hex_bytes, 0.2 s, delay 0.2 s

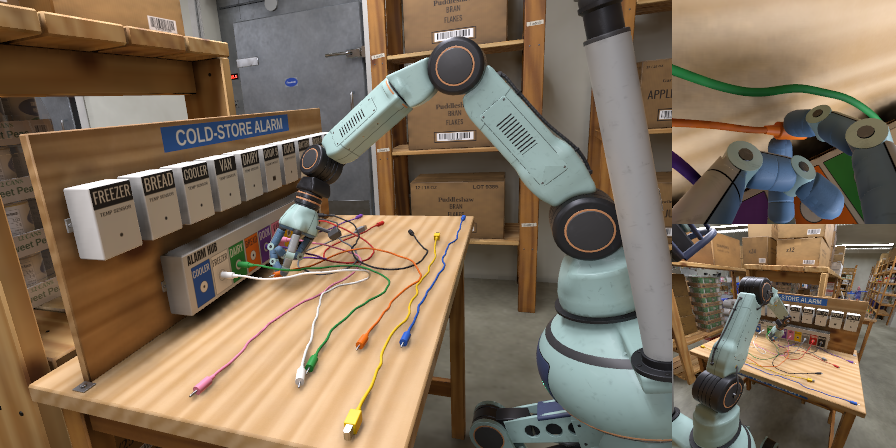R -147 342 922, -41 87 -29, -71 -50 -49, 17, tips 0 27 99, 11 2 143, -11 3 142. Base. Camera 371, -2 26 97, 100 8 0

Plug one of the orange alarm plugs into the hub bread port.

82483A73E8017C7863FB3800800800800800800800800800800800800
